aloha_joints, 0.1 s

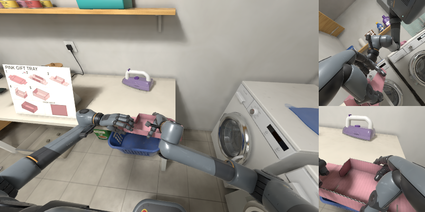R joints 30 29 -63 119 2 -70 100, 485 92 30, 8 53 -84, 99 -11 3, 96, tips 17 -20 119, 31 121 115, 6 80 124, -16 82 120. L joints 3 59 -22 88 -34 79 74, 428 211 55, -1 -74 -67, 1 67 -74, 57, tips 17 -9 124, 27 -83 125, 6 -83 125, -16 -84 121. Torso joints 577. Base. Camera 130 9 535, 71 8 -70, 11 -99 0
[0.052, 1.030, -0.384, 1.539, -0.590, 1.377, 1.285, 0.60, 0.017, -0.009, 0.124, 0.027, -0.083, 0.125, 0.006, -0.083, 0.125, -0.016, -0.084, 0.121, 0.531, 0.513, -1.107, 2.080, 0.036, -1.224, 1.737, 1.00, 0.017, -0.020, 0.119, 0.031, 0.121, 0.115, 0.006, 0.080, 0.124, -0.016, 0.082, 0.120, 0.577, 0.000, 0.000, 0.000]

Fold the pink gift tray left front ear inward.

[0.212, 0.977, -0.475, 1.403, -0.606, 1.447, 1.295, 0.60, 0.017, -0.010, 0.124, 0.027, -0.083, 0.125, 0.006, -0.083, 0.125, -0.016, -0.084, 0.121, 0.527, 0.513, -1.107, 2.072, 0.047, -1.217, 1.738, 1.00, 0.017, -0.019, 0.119, 0.031, 0.119, 0.116, 0.006, 0.081, 0.124, -0.016, 0.083, 0.121, 0.576, 0.000, 0.000, 0.000]
